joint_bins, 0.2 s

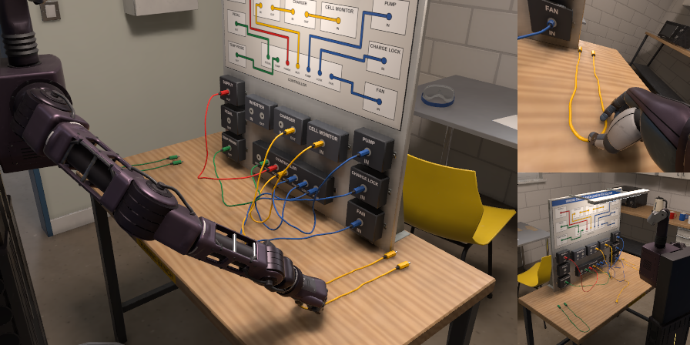R joints 56 61 -92 57 120 -14 -2, 542 -426 814, 12 33 -94, 94 -33 1, 12, tips 16 22 104, 13 59 105, 6 36 62, -8 34 55, -18 33 50. Torso joints 715. Base. Camera 113 -1177 1568, 34 83 -45, 92 -38 0

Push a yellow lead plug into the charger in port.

108 137 155 126 145 119 98 64 127 128 128 128 128 128 128 128 128 128 128 128 128 128 128 128 128 128 128
